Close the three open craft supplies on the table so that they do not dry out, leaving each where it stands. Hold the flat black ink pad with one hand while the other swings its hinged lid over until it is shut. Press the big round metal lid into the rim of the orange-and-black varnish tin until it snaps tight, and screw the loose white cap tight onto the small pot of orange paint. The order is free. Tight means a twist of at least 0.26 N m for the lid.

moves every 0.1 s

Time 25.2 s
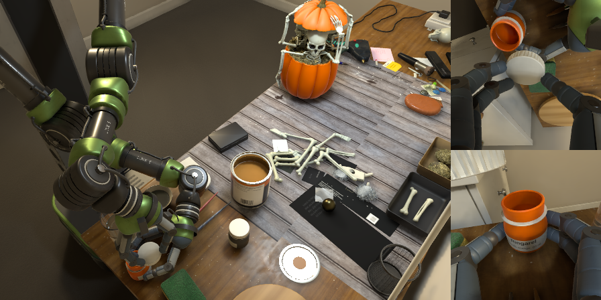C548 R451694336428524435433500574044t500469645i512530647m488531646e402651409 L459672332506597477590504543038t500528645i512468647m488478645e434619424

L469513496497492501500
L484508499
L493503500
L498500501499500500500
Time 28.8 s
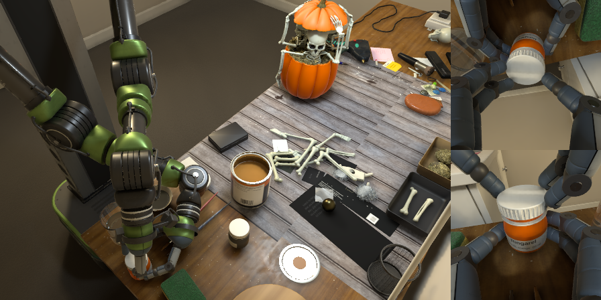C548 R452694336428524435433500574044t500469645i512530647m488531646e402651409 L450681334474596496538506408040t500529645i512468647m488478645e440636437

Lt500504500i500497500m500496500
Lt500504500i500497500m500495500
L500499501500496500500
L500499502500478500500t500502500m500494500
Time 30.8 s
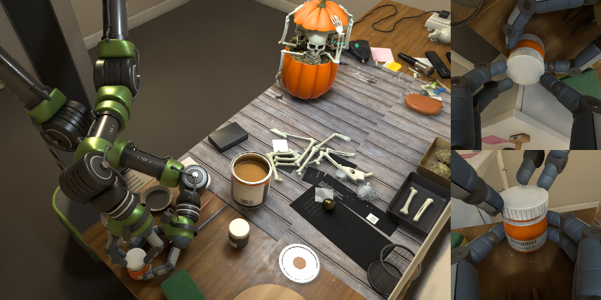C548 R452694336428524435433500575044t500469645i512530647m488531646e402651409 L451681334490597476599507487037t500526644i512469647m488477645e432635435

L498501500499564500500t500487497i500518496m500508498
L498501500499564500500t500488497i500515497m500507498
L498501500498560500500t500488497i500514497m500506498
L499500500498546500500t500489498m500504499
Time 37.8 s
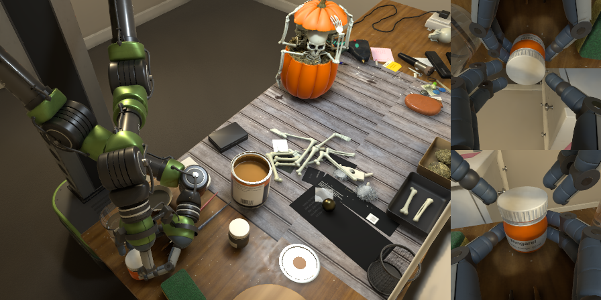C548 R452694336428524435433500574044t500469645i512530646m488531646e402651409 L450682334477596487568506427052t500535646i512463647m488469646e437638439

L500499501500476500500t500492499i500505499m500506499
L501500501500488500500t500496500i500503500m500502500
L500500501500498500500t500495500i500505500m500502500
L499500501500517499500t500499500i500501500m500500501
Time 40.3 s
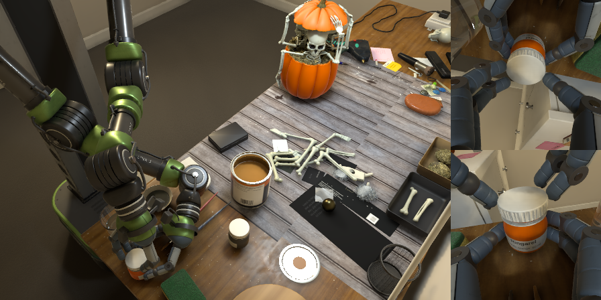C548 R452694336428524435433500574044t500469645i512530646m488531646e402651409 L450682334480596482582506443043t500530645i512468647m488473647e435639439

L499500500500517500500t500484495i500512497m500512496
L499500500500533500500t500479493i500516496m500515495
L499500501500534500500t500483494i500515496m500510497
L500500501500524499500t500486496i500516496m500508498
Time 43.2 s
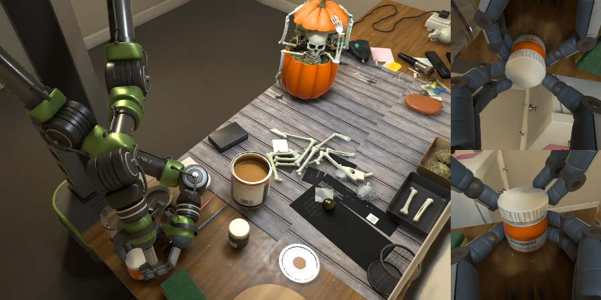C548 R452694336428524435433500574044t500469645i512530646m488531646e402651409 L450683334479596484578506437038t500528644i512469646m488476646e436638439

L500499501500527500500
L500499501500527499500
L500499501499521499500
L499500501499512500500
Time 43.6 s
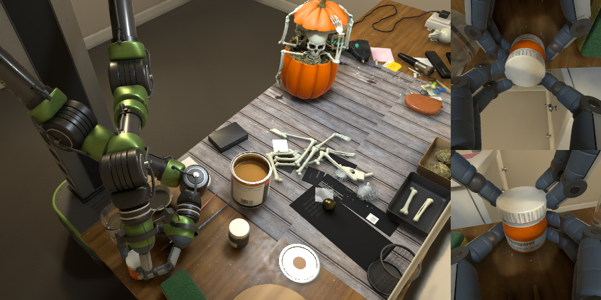C548 R452694336427524436434500575044t500468645i512529646m488530646e403651409 L450683334476597490557506418038t500527644i512469647m488476645e438637439

hold
Lt500478492i500524493m500514496
hold
hold
L501499502t500489497i500512497m500507498
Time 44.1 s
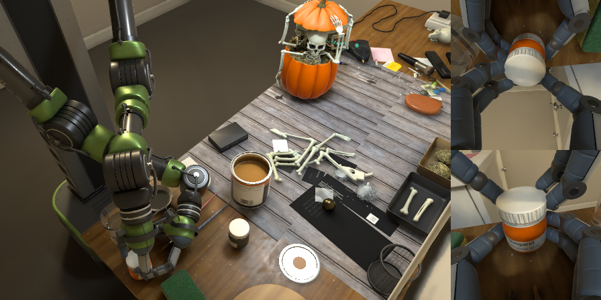C548 R452694336427524436434500575044t500468645i512529646m488530646e403651409 L450683334475596491553506416037t500526644i512469647m488477645e439637438

Rt500520495i500485497m500485497 Lt500501500i500501500m500501500
Rt500507499i500495499m500495499 L501498502t500502500i500499500m500499500
R500499501t500499500i500501500m500501500 Lt500502500i500497500m500497500
Rt500498500i500502500m500502500 L501498501t500503500i500496500m500496500
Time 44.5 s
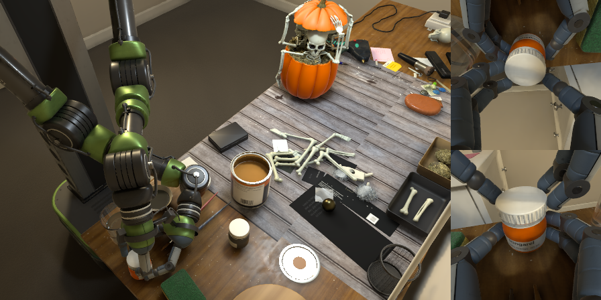C548 R452694336427524436434500575047t500466645i512531646m488531646e403651409 L450683334475596491553506415042t500530644i512466647m488475646e439637439

R500499501t500497500i500503500m500503500 L500496501t500507500i500493499m500488500
R500499501t500496500i500504500m500504500 L500486501t500508501i500495500m500487501
R501498503t500492499i500509500m500508500 L499476502i500499500
R504493506t500494500 L500470501m500496501
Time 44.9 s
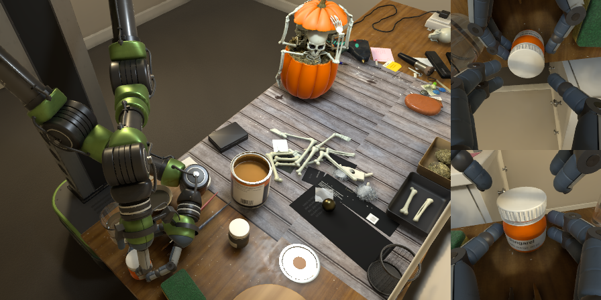C548 R452694336428524435433500574055t500462645i512534646m488535646e403651409 L450679334475596491553506415057t500537645i512461647m488464646e439637438

R508487509 L499471501
R512481512i500503501 L500480501
R514478513
R513480513
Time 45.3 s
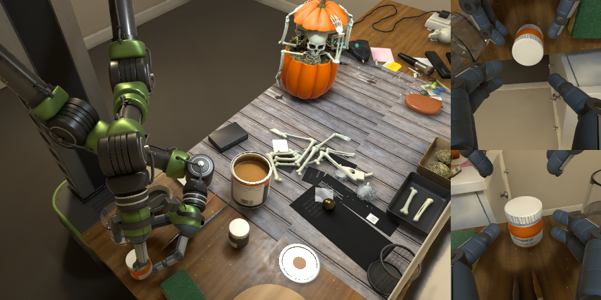C548 R457688341428524435433500574065t500458645i512541647m488540646e404650410 L450671334475596491553506415058t500538645i512463647m488463647e439636437

R510484510m500501501
R506490507
L499499501
hold
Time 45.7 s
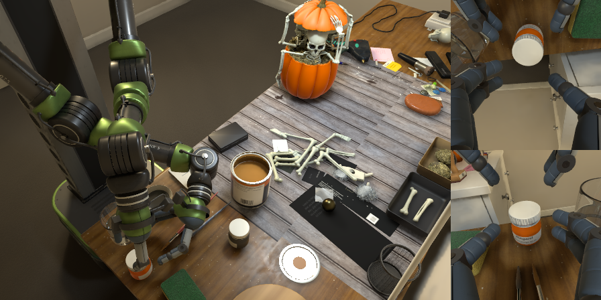C548 R459684343428524435433500574065t500458645i512541647m488541647e406649411 L450671334475596491553506415058t500538645i512463647m488463647e439636437

hold
hold
L510493497500497501500t500509500i500492500m500492500
L523487493499492503500t500517500i500484500m500483500
L540479488499487505500t500524500i500476500m500476500
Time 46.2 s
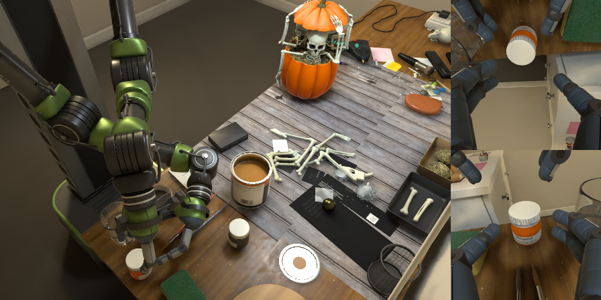C548 R459684343428524435433500574065t500458645i512541647m488541647e406649411 L455668332473596489557507418078t500548646i512453647m488453647e441634436

R501499501499499500500 L553475486498483506500
R508497507497494497500 L563474486497480507500m500489499
R515494514494489494500 L569478489496478507500
R519484519489487488500 L572486495496478506500
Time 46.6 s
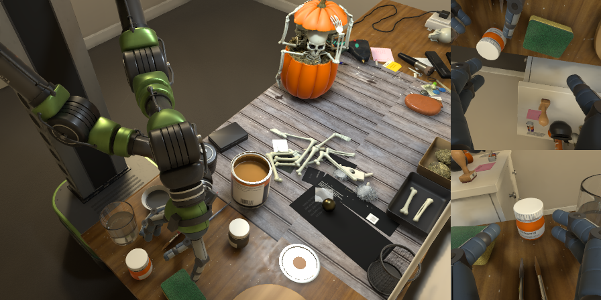C548 R463683345435524428427507568065t500458645i512541647m488541647e404651413 L479660327469593478575510435107t500563645i512438647m488438647e452624431

R518472517485489483500 L574493499495478505500
R503464501484499480500 L574503504493478505500
R485461483484511479500 L573511508492478504500
R469465468486519479500 L570520513491478504500
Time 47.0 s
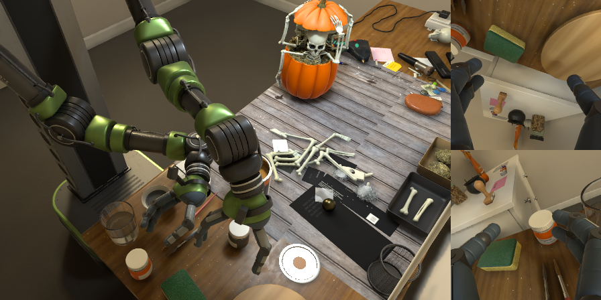C548 R463671344440525424435538565065t500458645i512541647m488541647e400653415 L506662328471588462590511457108t500563645i512438647m488438647e464618432

R461471461487520481500 L567525516489479503500
R458480461489517483500 L564530521488480502500
R459488464490513486500 L562532525487481501500
R466495472491508490500 L558531528487482501500
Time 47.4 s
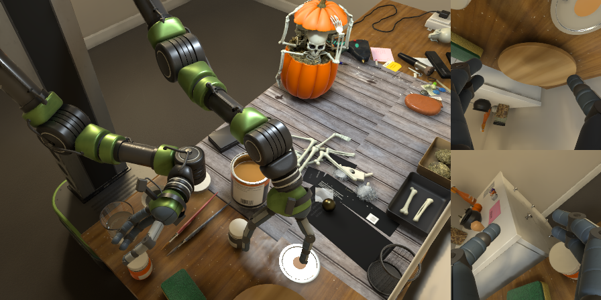C548 R448664330431530434459559570065t500458645i512541647m488541647e398654408 L530673335480580444597510480108t500563645i512438647m488438647e473621439

R475498479493504494500 L553527529487483501500
R486500489 L543521525488486501500
L531514520490489500500
L517506512
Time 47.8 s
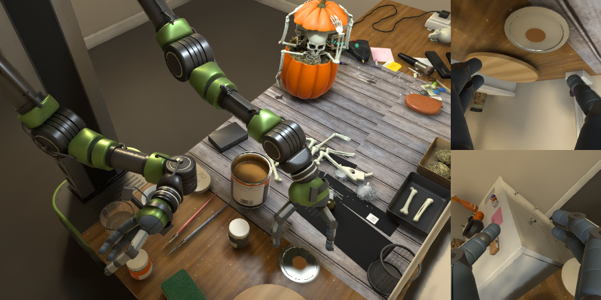C548 R443664326431529434463563568065t500458645i512541647m488541647e395655407 L546680343490571430599509495108t500563645i512438647m488438647e477626447

R499499500
hold
hold
hold
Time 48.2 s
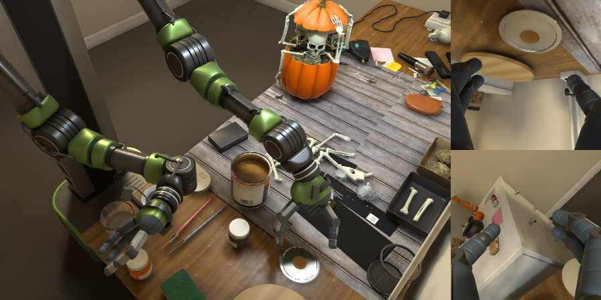C548 R443664326431529434462563568065t500458645i512541647m488541647e395655407 L547680343491570430600509496108t500563645i512438647m488438647e477627448

hold
hold
L498499501
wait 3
Re501504499 L499498501e501503499
Re501508499 Le501508500
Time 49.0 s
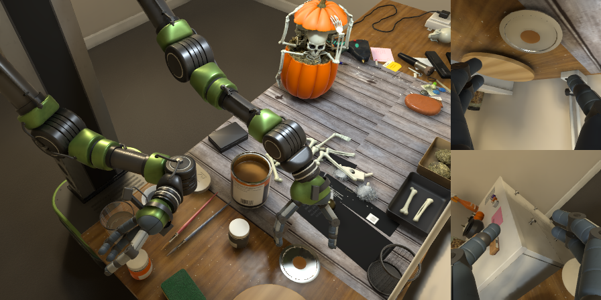C548 R443664326431529434462563568065t500458645i512541647m488541647e395655407 L547680343491571430600509496108t500563645i512438647m488438647e477628448

Re501512499 Le500512500
R499498500e501514499 Le500514500
Re502517499 L499497501e500517500
Re502519499 Le501520500
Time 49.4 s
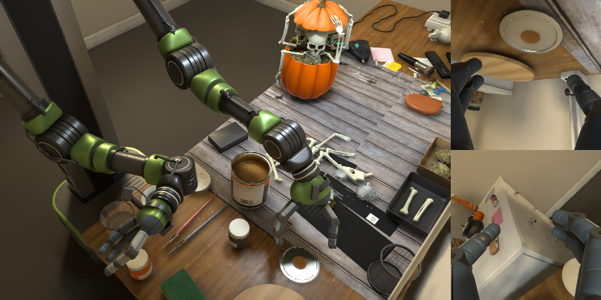C548 R443664326431529434462563568065t500458645i512541647m488541647e395661407 L547680344491571430600509496108t500563645i512438647m488438647e477634449

R499498501e503521499 Le501521499
Re503522499 Le501521499
Re504522498 Le502521498
Re504521498 Le502520498
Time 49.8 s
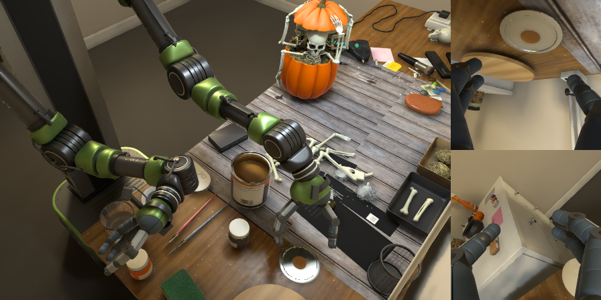C548 R443664326431529434462563568065t500458645i512541647m488541647e395669406 L547680344491571430600509496108t500563645i512438647m488438647e477643449

Re504520498 L499499500e502518498
Re504518498 Le502516498
R499500500e504515498 Le502513498
Re504512498 L499499501e502511498
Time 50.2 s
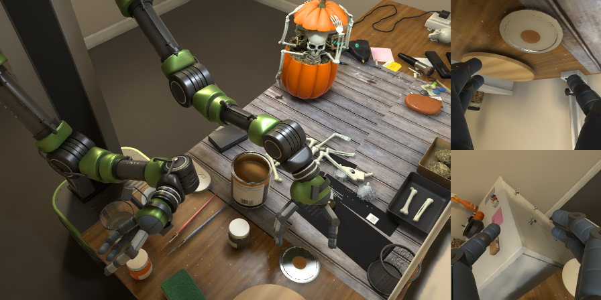C548 R443664326431529434462563568065t500458645i512541647m488541647e396676406 L547680343491570430600509496108t500563645i512438647m488438647e477650448

R499500501 Le502507498
R499500501
hold
hold
hold
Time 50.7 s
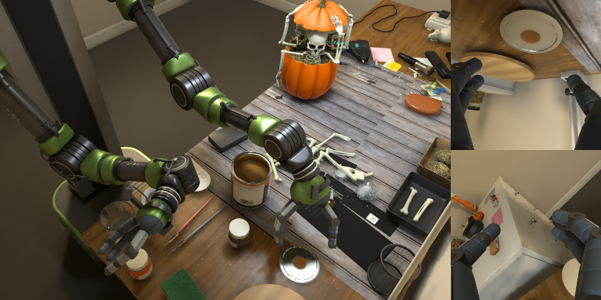C548 R443664326431529434462563568065t500458645i512541647m488541647e397679406 L547680344491570430600509496108t500563645i512438647m488438647e477652448

L498508498
L497517495
L497524492
L497525491
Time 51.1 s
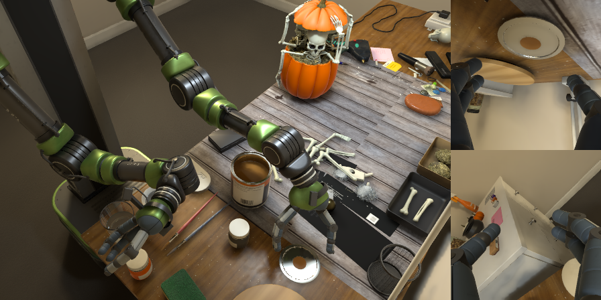C548 R443664326431529434462563568065t500458645i512541647m488541647e397679406 L546685342491571430599509496108t500563645i512438647m488438647e477651447

L498522493
L498518495
L498515496
L498514497
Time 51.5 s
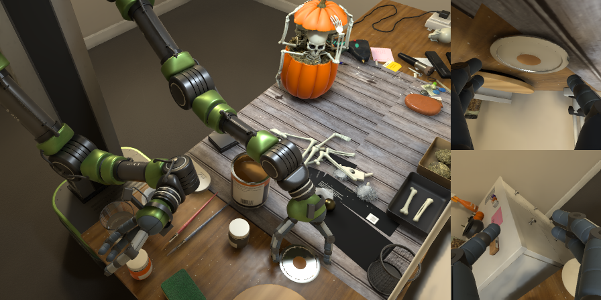C548 R443664326431529434462563568065t500458645i512541647m488541647e397679406 L546692339491570430599509496108t500563645i512438647m488438647e477649445

L498509498
L499504500
hold
hold
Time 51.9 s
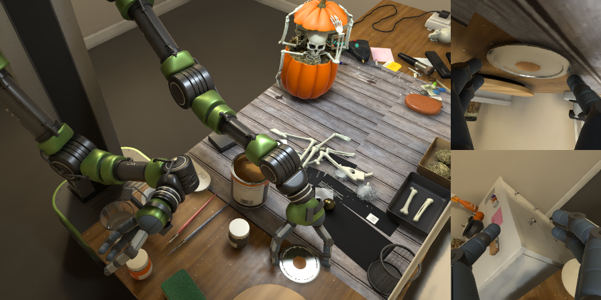C548 R443664326431529434462563568065t500458645i512541647m488541647e397679406 L546695338491570429600508496108t500562645i512438647m488438647e477648445

Lt500495500i500504500m500504500
Lt500488500i500511500m500512500
Lt500487500i500511500m500512500
Lt500487500i500511500m500512500
Lt500499500i500499500m500512500
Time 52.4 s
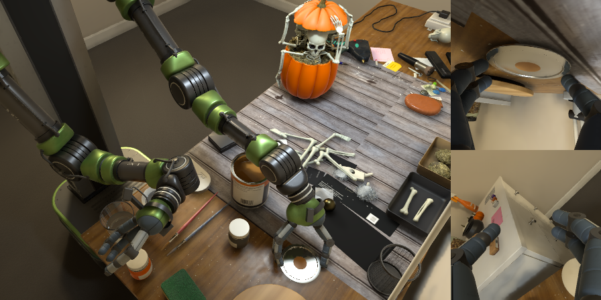C548 R443664326431529434462563568065t500458645i512541647m488541647e397679406 L546695338491570429600508496088t500554645i512447647m488450646e477648445

Lm500512500
Lt500493501i500505500m500502500
Lt500490500i500507500m500499500
Lt500489500i500508500m500499500
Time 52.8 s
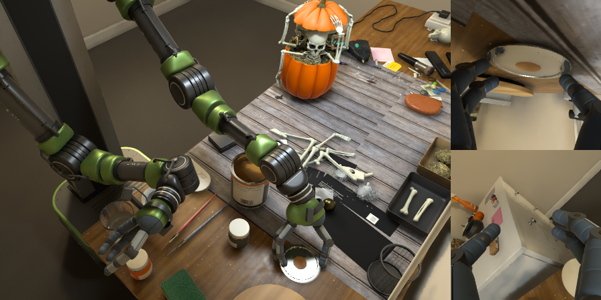C548 R443664326431529434462563568065t500458645i512541647m488541647e397679406 L546695338491570429600508496081t500550645i512448646m488457647e477648445

Lt500491500i500508500m500502500
Lt500491500i500508500m500504500
Lt500492500i500508500m500504500
Lt500491500i500509500m500504500
Lt500491500i500511501m500503500
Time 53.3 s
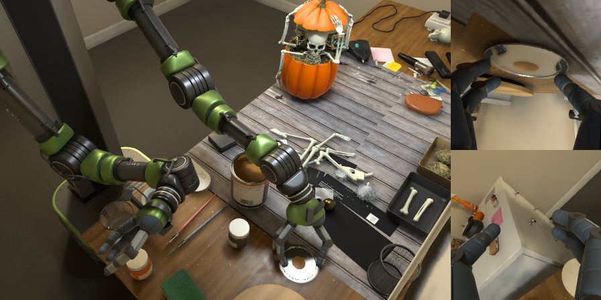C548 R443664326431529434462563568065t500458645i512541647m488541647e397679406 L546695338491570429600508496074t500545645i512449646m488461647e478648445

Lt500490500m500503500
L498498502t500489499i500513500
L497492502t500489499m500503500
L497480504
L496467507
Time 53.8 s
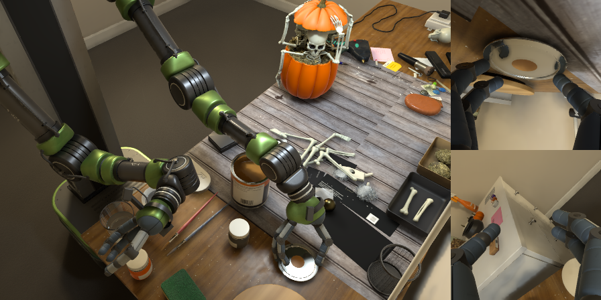C548 R443664326431529434462563568065t500458645i512541647m488541647e397679406 L545693339491571430600509496071t500544645i512448646m488464647e477649445

L492458514
L488453521
L484451529
L481451535
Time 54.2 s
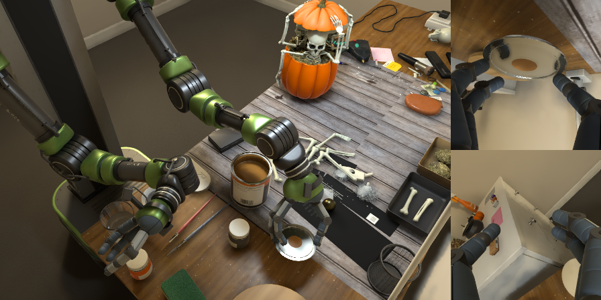C548 R443664326431529434462563568065t500458645i512541647m488541647e397679406 L542677345491571430600509496071t500544645i512448646m488465647e474656450

L479454540
L477459543
L475469545
L474479547
